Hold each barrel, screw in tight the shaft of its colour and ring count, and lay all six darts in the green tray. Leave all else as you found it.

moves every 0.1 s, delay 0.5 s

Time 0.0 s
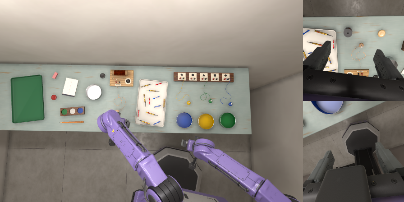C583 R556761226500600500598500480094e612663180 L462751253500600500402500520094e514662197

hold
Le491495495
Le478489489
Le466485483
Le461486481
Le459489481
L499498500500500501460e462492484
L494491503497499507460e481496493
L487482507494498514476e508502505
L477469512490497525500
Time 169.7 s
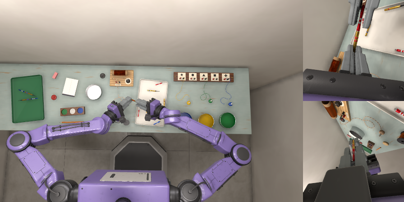C583 R484759280422550538511571430012e600727217 L474766285560543567517575436005e362721229

R500500500553466473500
R500500500553466474500e501495501
R500500500553466474500
R500500500553466473500
R500499500553466473500e501493502
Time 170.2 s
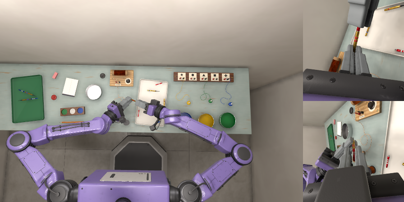C583 R484759280422550537560576524012e600725218 L474766285560543567517575436005e362721229

R500499500553466473500
R500500500553466474500
R501500500553466474500e499493502
R501500500553466473500
R500500500553466473500
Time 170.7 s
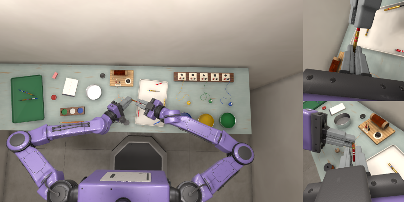C583 R484759280422550538541496591012e600722219 L474766285560543567517575436005e362721229

R500500500553466473500e500493502
R500500500553466474500
R500500500553466474500
R500499500553466474500e499490503
R500499500553466473500
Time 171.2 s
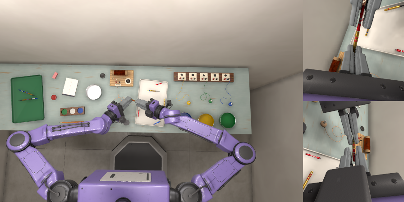C583 R484759280422550538482424563012e600718220 L474766285560543567517575436005e362721229

R500500499553466473500
R500500499549468475500e499488503
R500500499533478483500
hold
hold
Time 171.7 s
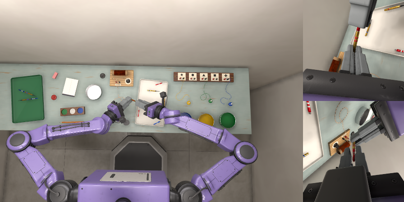C583 R484759280422550538438435457012e600714221 L474766285560543567517575436005e362721229

hold
R500500500481512510488
R500500500462525519500
R500500500449533525500e502514496
R500500500447534526500
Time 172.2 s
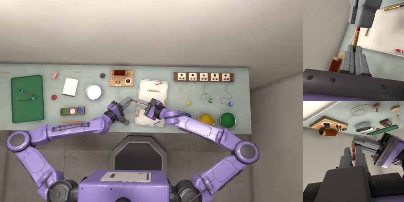C583 R484759280422550538456499410012e600710222 L474766285560543567517575436005e362721229

R500500500447534527500
R500500500447535527500
R500500500447534526500e500512497
R500500500447534526500
R500500500447534526500
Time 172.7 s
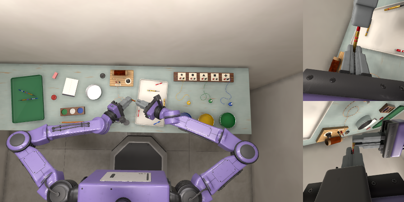C583 R484759280422550538440457433004e600712222 L474766285560543567517575436005e362721229

R500500500447534526500
R500500500447534526500e500508498
R500500500447534526500
R500500500447534526500
R500500500447534526500e499508498
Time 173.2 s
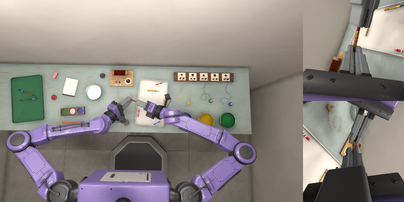C583 R484759280422550537458414529004e600718220 L474766285560543567517575436005e362721229

R500500500447534526500
R500500500447534526500
R500500500447534526500
R500500500447534526500e500508497
R500500500447534526500
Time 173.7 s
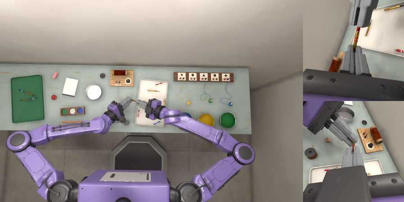C583 R484759280422550537524469592004e600721219 L474766285560543567517575436005e362721229

R500500500447535527500
R500500500447535527500
R500500500447534526500e501507497
R500500500447534526500
R500500500447534526500
